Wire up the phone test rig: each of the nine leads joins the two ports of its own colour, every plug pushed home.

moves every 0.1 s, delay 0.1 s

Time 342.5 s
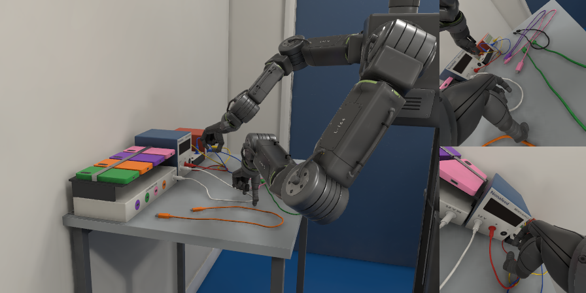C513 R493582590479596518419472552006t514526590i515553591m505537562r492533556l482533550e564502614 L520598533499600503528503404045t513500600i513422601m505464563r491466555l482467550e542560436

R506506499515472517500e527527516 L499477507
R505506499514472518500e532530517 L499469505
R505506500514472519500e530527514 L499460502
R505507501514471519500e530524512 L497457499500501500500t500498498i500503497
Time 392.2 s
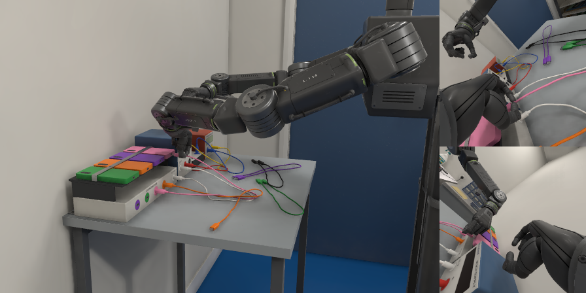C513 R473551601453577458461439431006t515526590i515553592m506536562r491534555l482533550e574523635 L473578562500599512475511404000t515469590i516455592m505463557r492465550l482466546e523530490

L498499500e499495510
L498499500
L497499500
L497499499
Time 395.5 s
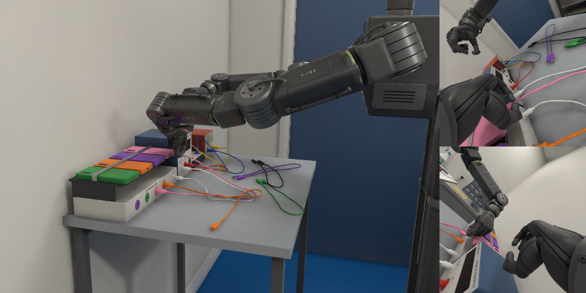C513 R473551601453577458461439431006t515526590i515553592m506536562r491534555l482533550e574523634 L470578562500599512475511404001t516471590i516453592m506462553r492464548l482465543e522528494

L508488497500499500500t499504500i499492500m500501503r500502502l500501502
L514483498499497501500t499502500i499494500m500500505r500501503l500501503
L525488502498491504500i500497500m500500505r500502505l500502504
L536497508497484507500t499500500m500500505r500500503l500501503
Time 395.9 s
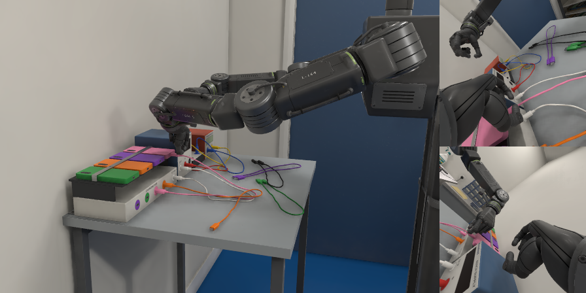C513 R473551601453577458461439431006t515526590i515553592m506536562r491534555l482533550e574523635 L473574562498599510479510403007t516474590i515446592m506462557r492465551l482466546e522530486

L549511515496477510500m500501504r500500503l500500502
L558521522496472512500m500501504r500500502l500500501
L564526527496469513500l500500501
L565527530496468514500r500500502
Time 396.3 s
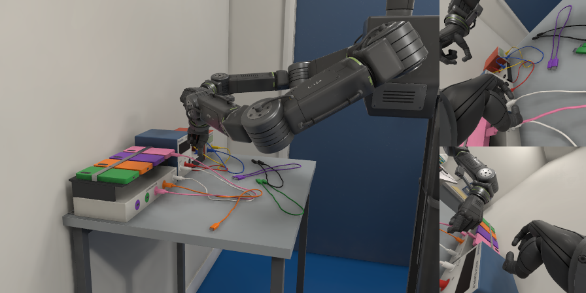C513 R473550601453577458461439431006t515526590i515553592m506536562r491534555l482533550e574523634 L493582569481598499512501401006t515474590i515447592m506464562r492466554l481467548e527539476

L564527530496467515500r500500501l501500501
L561526530497467515500r500501501l501501502
L554523526497470514500l501500501
L546519522497474513500l500500501
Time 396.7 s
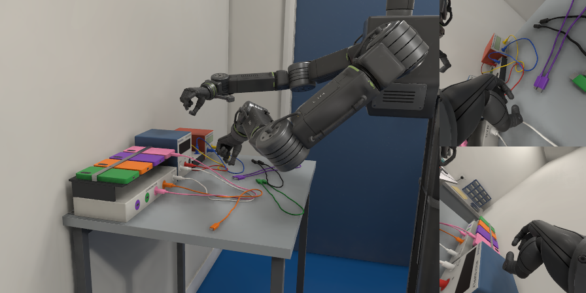C513 R473551601453577458461439431006t515526590i515553592m506536562r491534555l482533550e574523634 L512591578468594485546502411006t515474590i515447592m506464562r492466555l482467550e538552486

L534514516497480510500
L523510510498487507500
L512505505499493504500
L506502501
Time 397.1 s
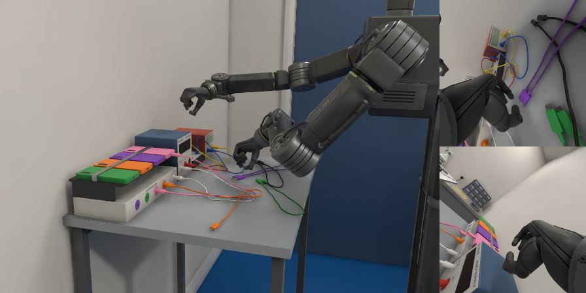C513 R473551601453577458461438431006t515526590i515553592m506536562r491534555l482533550e574523634 L519594581464591478558504419006t515474590i515447592m506464562r492467555l482467550e546557496

hold
hold
hold
L501503503500499500500
L502507507500498500500
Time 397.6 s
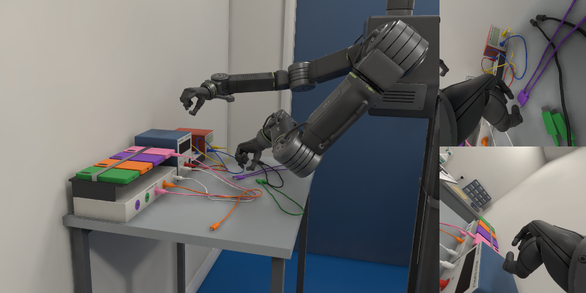C513 R473551601453577458461439431006t515526590i515553592m506536562r491534555l482533550e574523634 L520594581464591478559504419006t515474590i515447592m506464562r492467555l482467550e547557497

L503512511500497500500
L503516513500497500500e503496518
L503518511e499494515
L502516507e497494511
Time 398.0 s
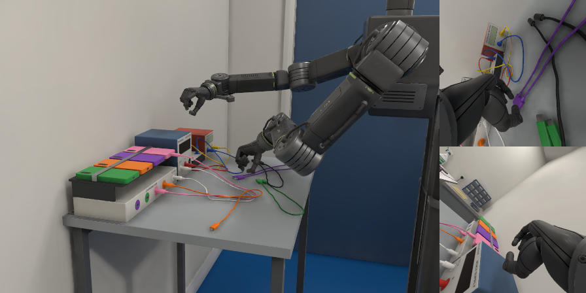C513 R473551601453577458461439431006t515526590i515553592m506536562r491534555l482533550e574523634 L520598585465590476562504421006t515474590i515447592m506464562r492467555l482467550e548556502

L501513502e496495506
L501509500e496495504
Le496496502
L500503498500499499500i499500501
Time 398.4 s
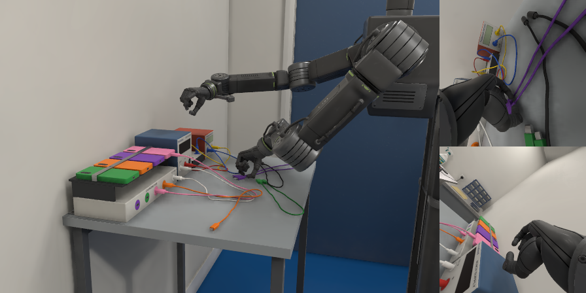C513 R473550601452577458461439431006t515526590i515553592m506536562r491534555l482533550e574523634 L521602587464590477562504422006t515474590i515448591m506464562r492467555l482467550e547555503

hold
Lt500498500i500502501
Lt500496500i500504501
hold
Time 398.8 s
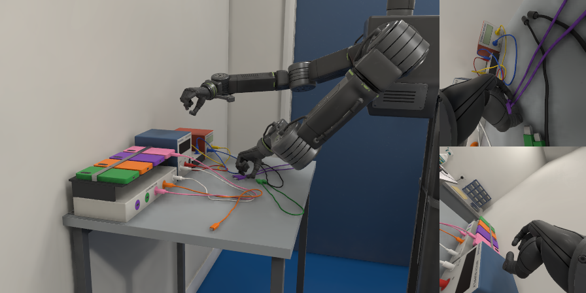C513 R473551601452577458461438431006t515526590i515553592m506536562r491534555l482533550e574523634 L520602587465591477562504422004t515473590i515449591m506464562r492467555l482467550e546555504

Lt500497500i501504501
L501503497t500497500i500499500
hold
Lt500497500
